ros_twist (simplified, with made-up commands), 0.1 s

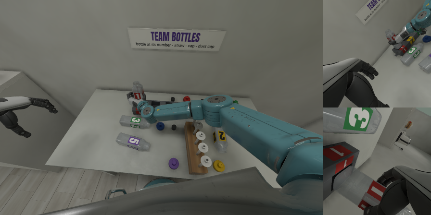R 623 43 143, 94 -24 -25, 25 97 0, 50, tips 15 14 124, 21 79 125, 4 80 125. L 397 373 293, 0 0 -100, -90 43 0, 85, tips 15 3 124, 21 -97 125, 4 -97 125. Base. Camera 127 -13 622, 61 -11 -78, -18 -98 0

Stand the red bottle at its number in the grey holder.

right_twist: {linear: {x: 0.000, y: 0.002, z: -0.075}, angular: {x: 0.00, y: 0.00, z: -0.04}}
right_gripper: {position: 0.035}
right_thumb: {thumb_x: 0.000, thumb_y: 0.000, thumb_z: 0.000}
right_index: {index_x: 0.000, index_y: 0.000, index_z: 0.000}
right_middle: {middle_x: 0.000, middle_y: 0.000, middle_z: 0.000}
left_twist: {linear: {x: 0.000, y: 0.000, z: 0.000}, angular: {x: 0.00, y: 0.00, z: 0.00}}
left_gripper: {position: 0.085}
left_thumb: {thumb_x: 0.000, thumb_y: 0.000, thumb_z: 0.000}
left_index: {index_x: 0.000, index_y: 0.000, index_z: 0.000}
left_middle: {middle_x: 0.000, middle_y: 0.000, middle_z: 0.000}
cmd_vel: {linear: {x: 0.000, y: 0.000}, angular: {z: 0.00}}
